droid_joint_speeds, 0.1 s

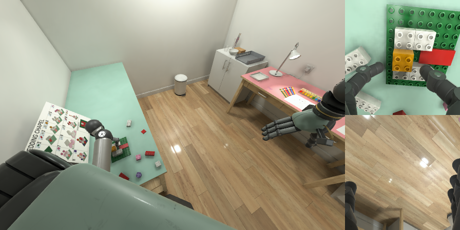R joints -39 134 40 112 -70 27 55, 491 -317 400, 0 0 -100, 0 100 0, 126, tips 0 -75 145, 23 74 147, 0 74 147, -23 74 147. L joints -6 8 36 103 38 -106 65, 315 536 70, 0 1 -100, 74 -67 -1, 49, tips 0 33 144, 23 -89 139, 0 -33 146, -23 -90 139. Torso joints 856. Base. Head 20 49. Camera 127 27 799, 62 22 -75, 34 -94 0

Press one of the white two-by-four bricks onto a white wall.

[0.01, 0.00, 0.00, 0.01, 0.00, 0.00, 0.00, 0.00, 0.000, 0.000, 0.000, 0.000, 0.000, 0.000, 0.000, 0.000, 0.000, 0.000, 0.000, 0.000, -0.14, 0.12, 0.06, 0.19, 0.14, -0.22, 0.31, 0.45, 0.000, 0.035, -0.004, 0.000, -0.026, -0.022, 0.000, -0.034, -0.004, 0.000, -0.025, -0.019, 0.000, 0.000, 0.000, 0.00, 0.00, 0.00]
